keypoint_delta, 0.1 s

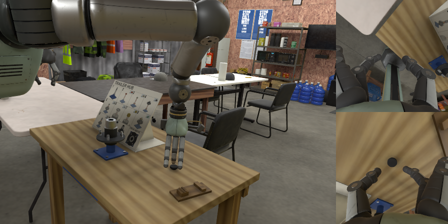R 49 406 875, -1 100 0, -7 0 -100, 50, tips 0 -35 144, 23 100 131, 0 33 146, -23 102 129. L -538 224 1182, -1 100 -1, 99 1 -11, 47, tips 0 33 145, 23 -102 129, 0 -32 147, -23 -102 129. Base. Camera 459, 2 27 96, 100 -6 0

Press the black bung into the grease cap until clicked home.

R502501498501499498501500507t500500500i500503497m500501500r500500500 L500500500504500500495500501t500500500i500500500m500500500r500500500 B500500500
